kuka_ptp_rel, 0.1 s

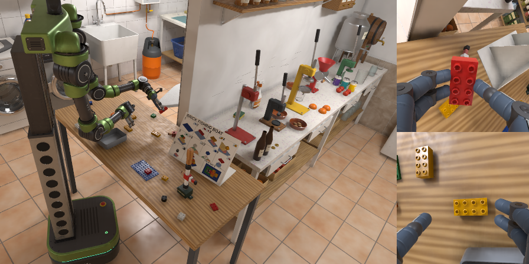R joints -50 6 84 49 -57 91, 368 235 79, 22 35 -91, 46 -86 -22, 83, tips 0 -50 145, 12 49 146, -12 49 147. L joints 21 10 82 78 -90 64, 610 211 171, 51 -49 -71, -7 -85 53, 25, tips 0 21 145, 12 -21 145, -12 -21 145. Torso joints 816. Base. Camera 133 -1497 1259, 34 74 -58, 93 -33 12

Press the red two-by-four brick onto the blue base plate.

R: PTP_REL {A1 -0.04, A2 0.96, A3 -0.81, A4 -1.05, A5 -1.38, A6 1.47}
R: GRIP(81.8)
R: SET_thumb({thumb_x 0.0, thumb_y 1.5, thumb_z 0.3})
R: SET_index({index_x 0.0, index_y -1.7, index_z 0.0})
R: SET_middle({middle_x 0.0, middle_y -1.9, middle_z 0.3})
L: GRIP(10.0)
